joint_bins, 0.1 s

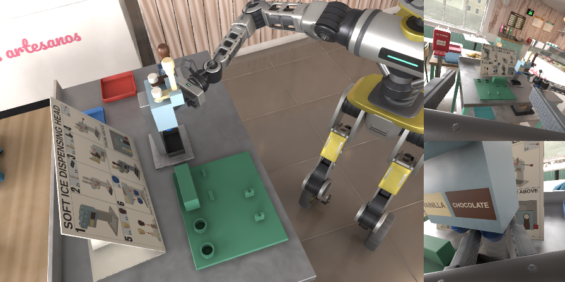R joints -28 75 17 106 -27 -15 -78, 523 -490 130, 99 -7 -8, -7 -100 1, 41. L joints 32 54 40 112 -63 88 -8, 348 337 395, 59 -80 -7, -80 -60 8, 110. Torso joints 390. Camera 895 131 833, -41 -48 -78, -66 75 -11

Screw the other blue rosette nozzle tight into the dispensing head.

132 124 124 132 125 120 127 115 128 128 128 128 128 128 128 255 128
